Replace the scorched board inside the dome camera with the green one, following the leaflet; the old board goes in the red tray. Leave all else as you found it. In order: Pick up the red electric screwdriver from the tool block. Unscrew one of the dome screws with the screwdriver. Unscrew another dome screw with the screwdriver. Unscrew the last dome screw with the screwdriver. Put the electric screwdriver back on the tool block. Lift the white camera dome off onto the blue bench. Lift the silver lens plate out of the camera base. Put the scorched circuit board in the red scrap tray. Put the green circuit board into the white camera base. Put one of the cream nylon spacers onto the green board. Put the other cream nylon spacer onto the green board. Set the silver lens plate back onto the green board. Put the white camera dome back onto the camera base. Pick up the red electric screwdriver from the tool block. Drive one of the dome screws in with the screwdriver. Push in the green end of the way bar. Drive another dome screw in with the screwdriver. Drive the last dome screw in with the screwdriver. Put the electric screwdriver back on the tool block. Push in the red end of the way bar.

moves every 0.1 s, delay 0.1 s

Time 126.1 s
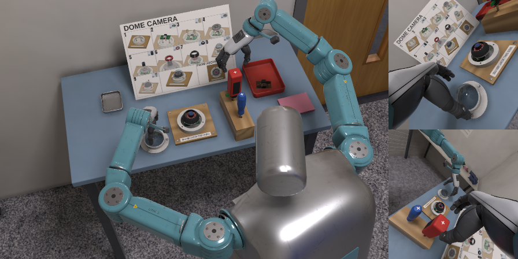C554 R524806543500600500405500470062t515508624i524585625m506585625e601788520 L451851509499600500495500400090t515506624i524401625m506401625e435808414

L500506499
L500511499
L500515500
L500519500
L500521500
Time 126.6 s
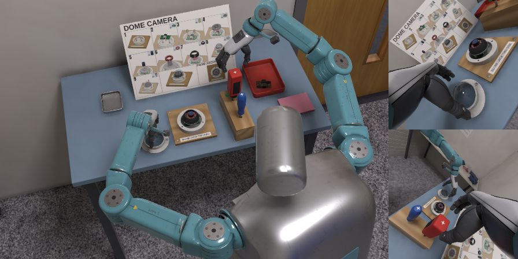C554 R524806543500600500405500470062t515508624i524585625m506585625e601788520 L451856509499600500495500400090t515506624i524401625m506401625e435810414

L500519500
L500515500
L500510500
L500507500
hold
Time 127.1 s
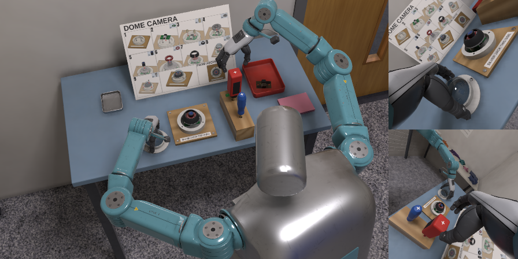C554 R524806543500600500405500470062t515508624i524585625m506585625e601788520 L451864509499600500495500400090t515506624i524401625m506401625e436814414

hold
L500500500
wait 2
Lt500495500i500505500m500506500
Lt500489500i500511500m500511500
Lt500489500i500511500m500512500
Lt500491500i500504500m500505500
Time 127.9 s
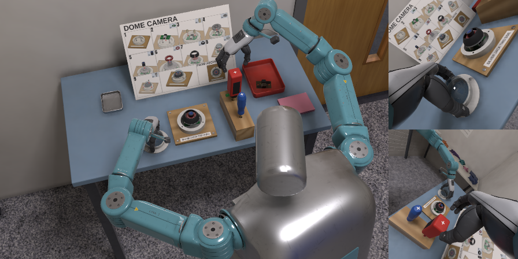C554 R524806543500600500405500470062t515508624i524585625m506585625e601788520 L451864509499600500495500400074t515498625i524409626m506409625e436815414

Lt500501500m501500500
Lt501490500i500505500m500505499
Lt501478499i499511500m500511499
Lt501470497i499515500m500515498
Li499514500
Li499515499m500515498
Lt501473497i499514499
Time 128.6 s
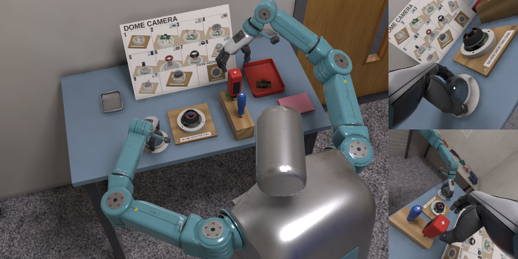C554 R524806543500600500405500470062t515508624i524585625m506585625e601788520 L451864509499600500495500400068t515495625i524412625m506412625e436815414

Lt501474497m500514498
Lt501475498i499512500
L500498500t501477499i499511500m500512499
L500494500t501479499i499510500m500511499
L501486500t501480499
L502478500500501500500m500510499
L507471504500503500500e501485506
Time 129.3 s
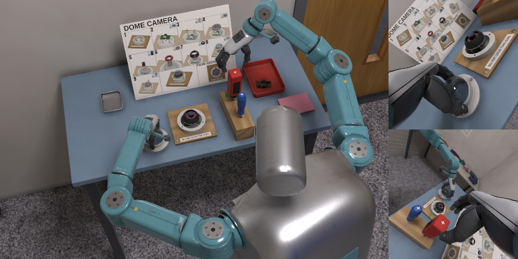C554 R524806543500600500405500470062t515508624i524585625m506585625e601788520 L451861509499600500495500400068t515496624i524412625m507412625e436814414

L515466510500507500500e504482513
L527467516500510500500e509484521
L536472521500511500500e514487527
L541478525500512500500e519490533
L544484526500513500500e522493534
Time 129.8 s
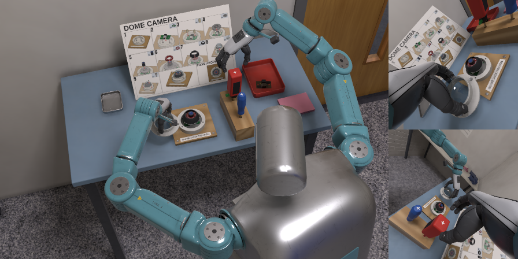C554 R524806543500600500405500470062t515508624i524585625m506585625e601788520 L463845516500600500480500402068t515495624i524412625m507412625e439806422

L544491526500512500500e524495532
L542497525501511500500
L533508520501508500500
L519520511500504500500
L507526504
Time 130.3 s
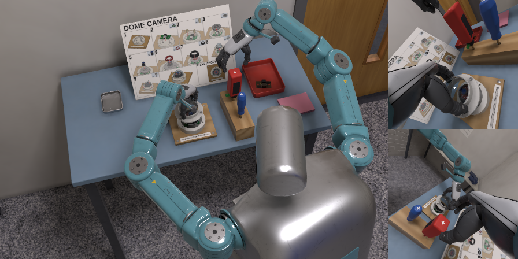C554 R525806543500600500404500470062t515508624i524585625m506585625e601788520 L484844528500600500462500407068t515495624i524412625m507412625e452805437

L501524501
L500519500
L500512500t502480499
L499506500
L499502500
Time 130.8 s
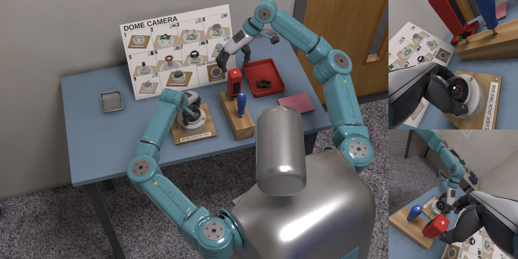C554 R524806543500600500405500470062t515508624i524585625m506585625e601788520 L485854528499600500462500408068t515496624i524412625m507412625e453811438

hold
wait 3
L500501500
hold
L500502500
L500502500
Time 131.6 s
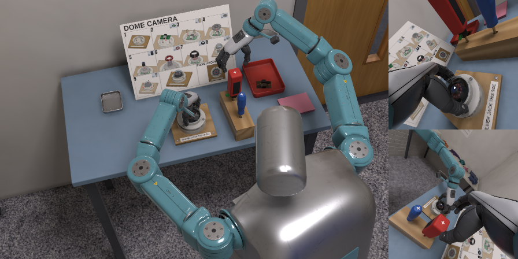C554 R524806543500600500404500470062t515508624i524585625m506585625e601788520 L485855528499600500462500408068t516496624i524412625m507412625e453811438

L500502501500501501500
L501501501
L500501502500500500500
hold
L498500500
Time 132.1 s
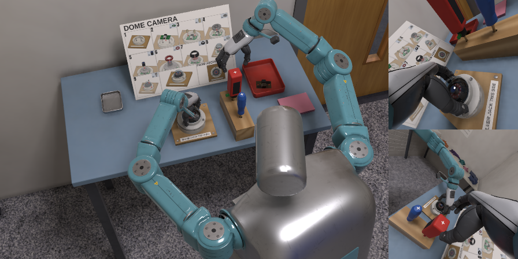C554 R524806543500600500404500470062t515508624i524585625m506585625e601788520 L485856529499600500461500408068t516496624i524412625m507412625e454812439

L498500499
L498500497
L500500497
L501499497
L503499499
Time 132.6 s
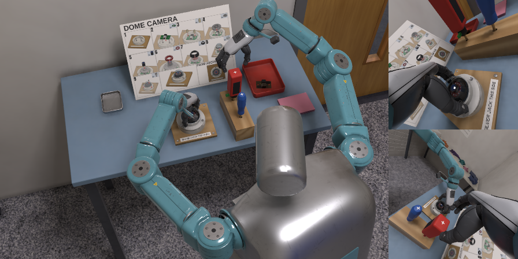C554 R524806543500600500405500470062t515508624i524585625m506585625e601788520 L484856528499600500461500408068t516496624i524412625m507412625e453812438

hold
L503500501
L501500502
L500500503
L498500502
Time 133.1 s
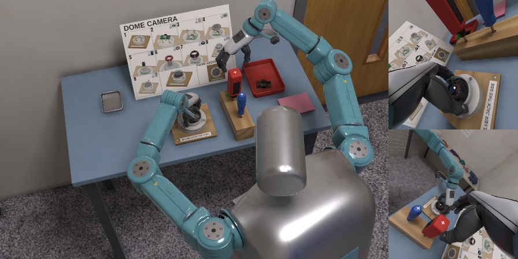C554 R524806543500600500405500470062t515508624i524585625m506585625e601788520 L485856528499600500461500408068t516496624i524412625m507412625e453812438

L498500501
L498499500
L499499499t500480499i499510500
L499500498
L500500498
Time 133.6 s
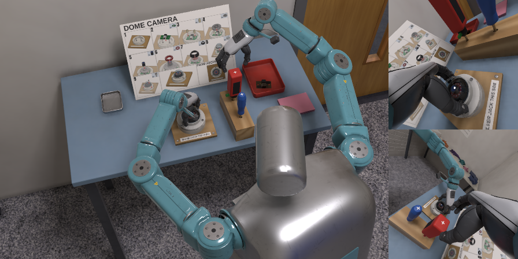C554 R524806543500600500405500470062t515508624i524585625m506585625e601788520 L484856529499600500461500408068t516496624i524412625m507412625e454812438

L501500498
hold
L501500500
L502500501
L501499502
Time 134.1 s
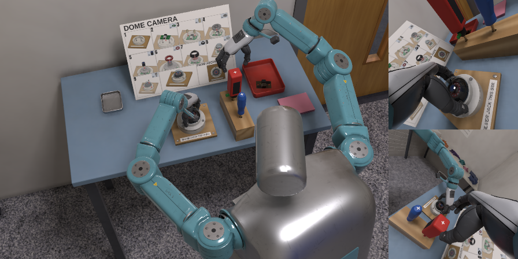C554 R524806543500600500405500470062t515508624i524585625m506585625e601788520 L484856528499600500461500408068t516495624i524412625m507412625e453812438

hold
hold
L499500500
L499501500
L500502499
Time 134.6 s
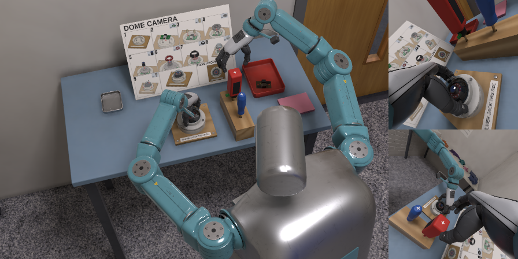C554 R524806543500600500405500470062t515508624i524585625m506585625e601788520 L485856529499600500461500408068t516495624i524412625m507412625e454812438

L500502499e499497499
L500502500
L500502500
L500504500
L500502500
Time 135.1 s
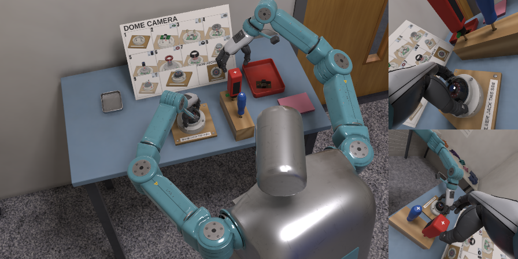C554 R524806543500600500405500470062t515508624i524585625m506585625e601788520 L485857528499600500461500408068t515495624i524412625m507412625e453812438

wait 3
L500501500t500485500i499507500m500508499
Lt500495500i500502500m500503500
Lt500501500i500499500m500499500
Lt500501500i500499500
Lt500501500i500498500m500498500
Lt500502500i500498500m500498500
Lt500505500i500494500m500494500
Lt500508500i500492500m500491500
Lt500506500i499493500
hold
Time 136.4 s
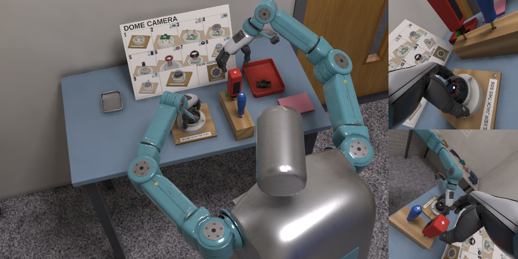C554 R524806543500600500405500470062t515508624i524585625m506585625e601788520 L485858528499600500461500408083t515503624i525404625m507405625e453812438

hold
hold
R500503500t500503500i500497500m500497500
R500506499t500505500i500495500m500495500
R501512499500501500500t500505500i500495500m500495500
R501517499i500498500m500498500
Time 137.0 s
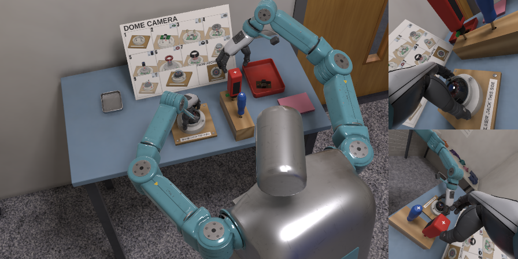C554 R524807543500600500405500470057t515511624i524582625m506583625e601789520 L485858528499600500461500408090t515506624i524401625m507401625e453812438

R501523500t501510499i500495500m500495499
R501528500t500501500i500499500m500499500
R501531500t500506500i500496500m500496500
R500530499t500496500i500502500m500501500
R500526500t500497500m500501500
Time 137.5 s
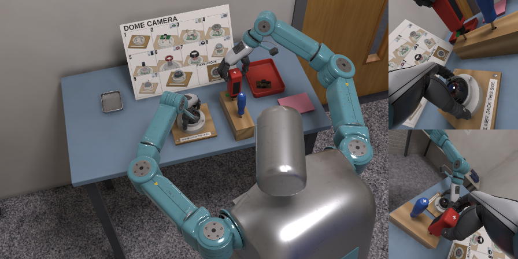C554 R525820543500600500404500471046t515517624i524578625m506578625e605796522 L485858528499600500461500408090t515506624i524401625m507401625e453812438

R500520500i500502500
R500514500
R500508500
hold
R500501500
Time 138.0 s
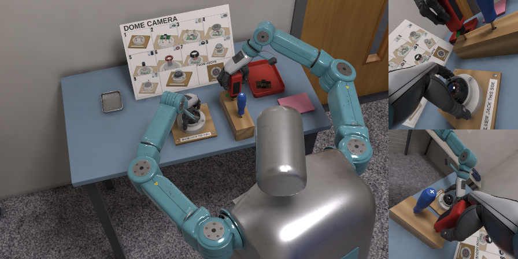C554 R525829543500600500404500471050t515515624i524579625m506579625e607802522 L485858528499600500461500408090t515506624i524401625m507401625e453812438

hold
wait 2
Rt500506500i500495500m500495500
Rt500512500i500489500m500489500
Rt500512500i500488500m500488500
Rt500505499i500499499m500499499
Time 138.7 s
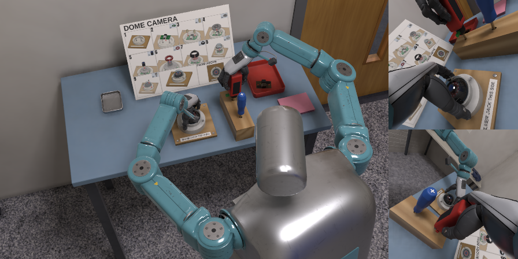C554 R525830543500600500404500471039t515520625i524573626m507573626e607802522 L485858528499600500461500408090t515506624i524401625m507401625e453812438

Rt501516496i499495498m500495497
Rt502527492i499490497m499491496
Rt502527492i499488497m499488496
Rt503527492i498485497m499485496
hold
hold
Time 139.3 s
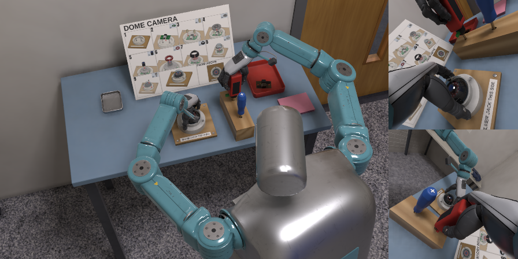C554 R525830543500600500404500471036t515522624i524574625m506574625e607802522 L485858528499600500461500408090t515506624i524401625m507401625e453812438

R500500500
R500498500 L500498500
R500494500e500493500 L500494500
R500487500 L500486500
R500479500 L500478499
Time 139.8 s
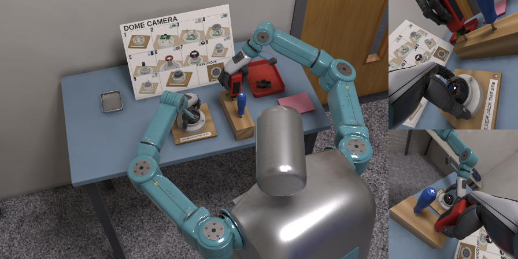C554 R525829543500600500404500471036t516522624i523573625m506573625e607801522 L485857529499600500461500408090t515506624i524401625m507401625e453811438

R500470499 L500471499502500499500
R500462499 L499468499504501498500
R496457497500502500500 L497468497508503496500
R490456493500503500500t501528491i499486497 L495471495512504493500
R480463486500505500500 L491476492515504491500
